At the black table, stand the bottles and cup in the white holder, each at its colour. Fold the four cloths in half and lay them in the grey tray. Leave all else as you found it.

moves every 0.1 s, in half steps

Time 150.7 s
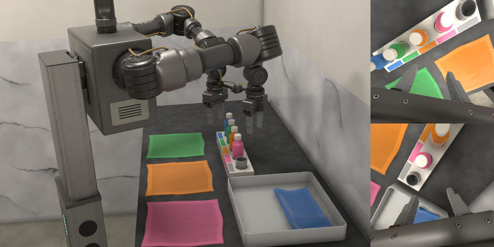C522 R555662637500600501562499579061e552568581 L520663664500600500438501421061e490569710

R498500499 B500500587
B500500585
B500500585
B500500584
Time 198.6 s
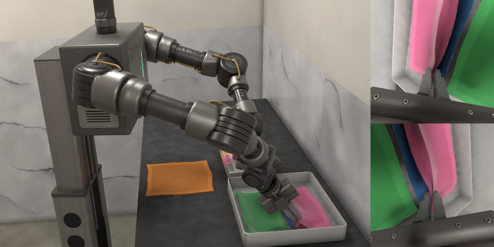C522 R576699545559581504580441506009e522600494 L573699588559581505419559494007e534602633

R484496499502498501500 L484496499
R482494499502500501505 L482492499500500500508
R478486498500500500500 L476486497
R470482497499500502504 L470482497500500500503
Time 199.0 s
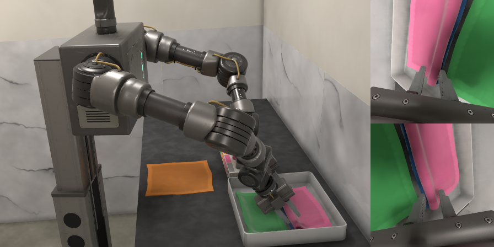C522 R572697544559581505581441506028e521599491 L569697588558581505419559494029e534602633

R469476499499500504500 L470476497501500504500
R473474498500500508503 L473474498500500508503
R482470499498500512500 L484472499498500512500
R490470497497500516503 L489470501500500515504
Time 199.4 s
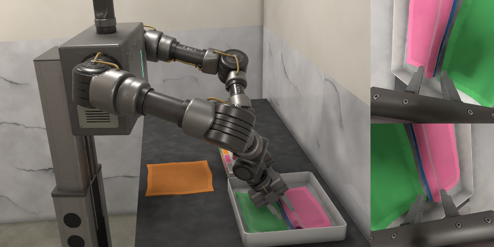C522 R567692544555583505583445506035e521595489 L564692587555584504417555494035e535599634

R494466500499500518500 L494468500499500516500
R492468500499500518503 L492468500499500518503
R492466500499500516500 L492468500499500518500
R492468500497500516503 L492466500499500516503
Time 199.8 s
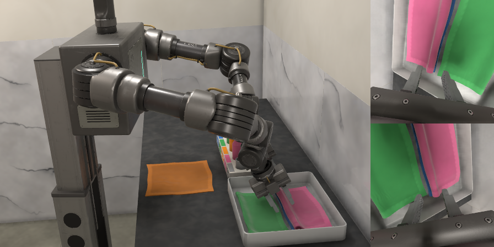C522 R565686544545589504589455507041e522589490 L562686587544590503411545493042e537593637

R494466500497502518500 L494468500499500516500e508468515
R494466500499500518503 L494466500497500516503e507468512
R494466500499500516500 L494468500497500518500e506460508
R492468500499500516500 L492468500499500516500e504454499
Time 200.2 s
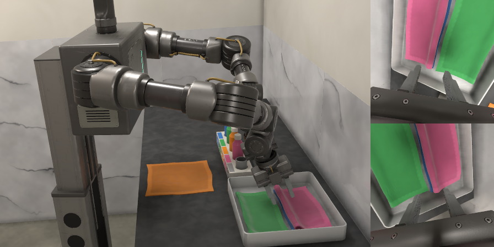C522 R564679544534594503594466507047e523582491 L561679587534594502406534493048e538587640

R492470500498500514500 L494470498499500516500e504458501
R494476500498500512500 L494476498498500512500
R496486501500500508500 L498486499
R500494500499500504503 L499494502499500502503
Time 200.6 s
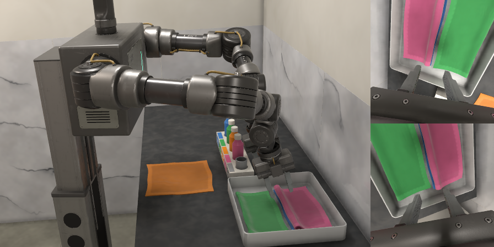C522 R563674544526597503596474507047e524578492 L560674587526596501404526493048e539581640

hold
L500500500
hold
hold
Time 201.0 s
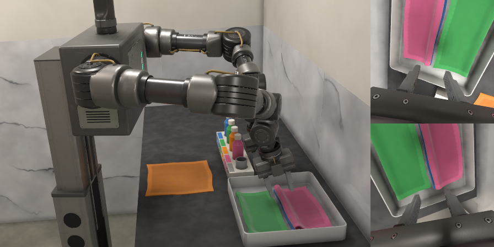C522 R563674543526597502596474507050e524578493 L560674587526597501404526493051e539581640

hold
R485502508499504502500 L489500507501504502500
R469502514501506502500 L477502514501506504500
R447504524501510504500 L462502524501510504500
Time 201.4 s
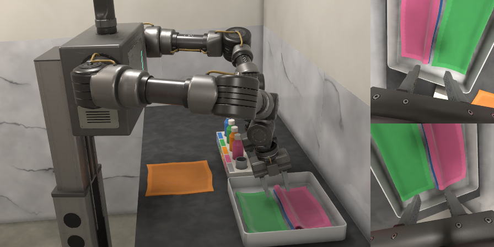C522 R559675545524597502597475505050e524578493 L557675589524597501403524495051e539581641

R433504530502512507503e506500514 L451502531500512506503
R416506538502516509500 L439502536502516509500e504490535
R408506542502516509500 L436504541502516509500
R403508544502518509500 L431506542503518509500e504480528
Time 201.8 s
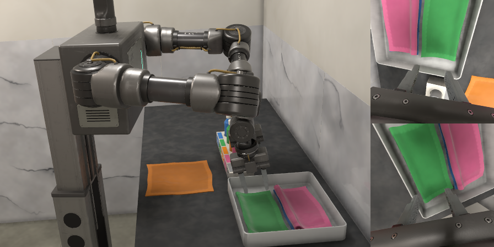C522 R543676553520598501598480494053e526579497 L545675596520598500402520506054e540580648

R406508543502518509500 L431506542503518509500e503486526
R406506541501518511500 L434504541503518509500e503490526
R406506543501518511503e513506562 L432506540501518511500
R407504545501518511500e515494569 L432504538501516511503
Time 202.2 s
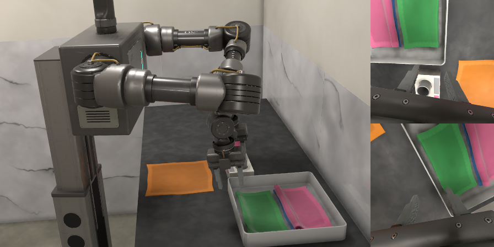C522 R524677561513599500597487481056e528582507 L532676604513599499403513519054e540578654

R407506547502516509500e513486583 L432506540501516511500
R405506545502516509500e510490584 L432508540503518509500
R405504545502518509500 L432506538502518509500
R406506543501518511500 L433508536502518509500
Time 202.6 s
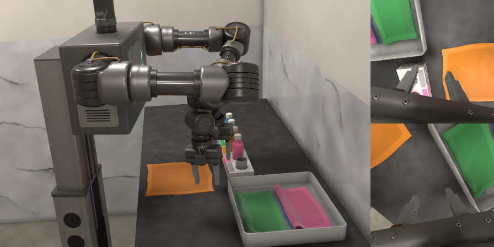C522 R505678570508600499595493470056e530581524 L518678612507600499405507530057e540580658

R407504545501518511503 L433506536503516509503
R414504543502516509500 L438506534503516509500
R423504540502514509500 L443506531502514509500
R439502530502512507500 L455504524500512506500
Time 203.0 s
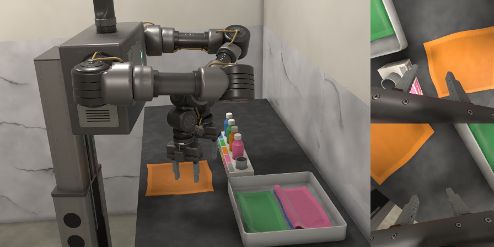C522 R489679578502600500592499460059e529585540 L506679618501600500408501540060e540583661

R454502522501510504500 L468502518501508504500
R476502512 L483500508501504502500
L493500502
R500500500
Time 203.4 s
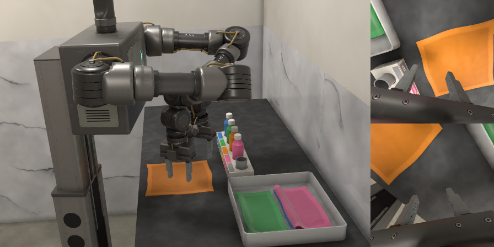C522 R484679581501600500590500457059e528587546 L503679620500600500410500543060e540584661

hold
L500500500
B500500503
B500500514
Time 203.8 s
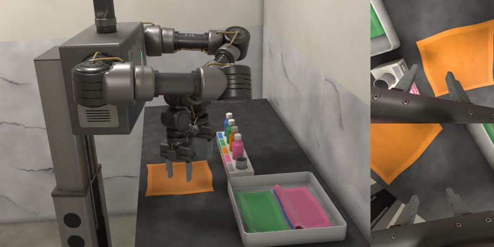C522 R484679581500600500591500458059e528587546 L503679620500600500409500542060e540584661

B500500529
B500500544
L499500504 B500500557
B500500567
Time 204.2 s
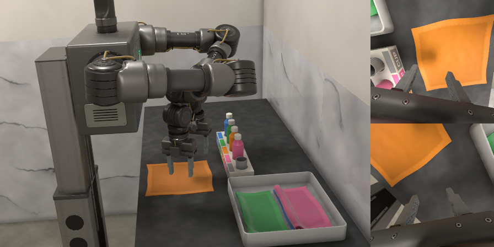C522 R486679588500600500595500468059e532587558 L500679629500600500405500532060e531584674

R499498502 L499500504 B500500573
B500500575
R499500502 B500500573
B500500570
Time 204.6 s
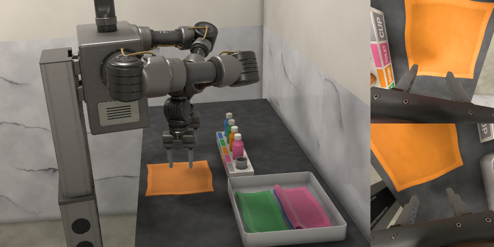C522 R485679603500600500600500491059e537587582 L488679647500600500400500508060e511584696

B500500561
B500500551
B500500538
R501500496 L501500496 B500500524
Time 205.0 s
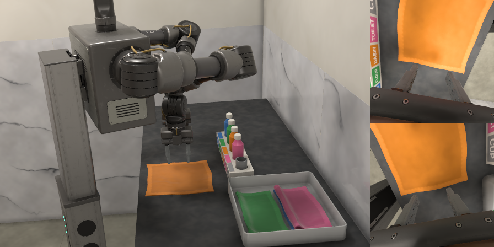C522 R483679612500600500600500505059e537587600 L480679655500600500400500494060e494585708

hold
R501500496499500502500
hold
hold
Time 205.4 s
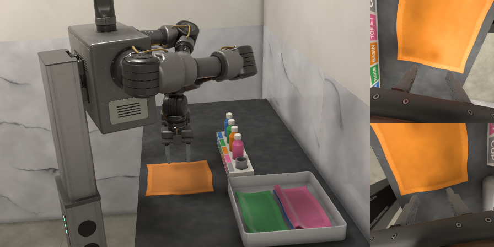C522 R483679612500600500600500506059e538587602 L480679655500600500400500494060e492585709

hold
R498516499 L498516501
R498534499 L498534499
R499556498 L498558499
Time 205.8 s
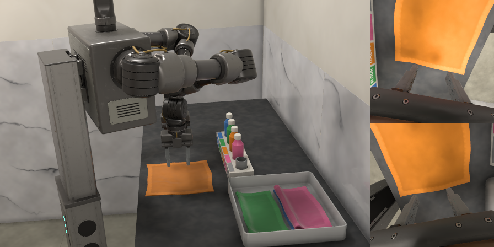C522 R482684612500600500600500506059e538590601 L480683655500600500400500494060e492588709

R500568500 L500570500
R498564499 L498566501
R498550499501500498500 L498550501
R498526499 L498526499
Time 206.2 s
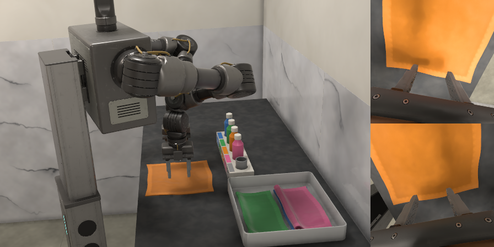C522 R482695611500600500600500506059e536601599 L479695656499600500400499494060e489599710

hold
R500500500
hold
hold
R500506500 L500508500
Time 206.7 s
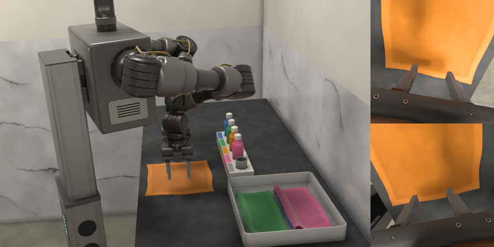C522 R482696612500600500600500506059e536603599 L479696655500600500400500494060e489600710

R500516500500498500500 L500516500
R501526498 L500526500
R501532498 L502532499501498498500
R502536499 L501538498
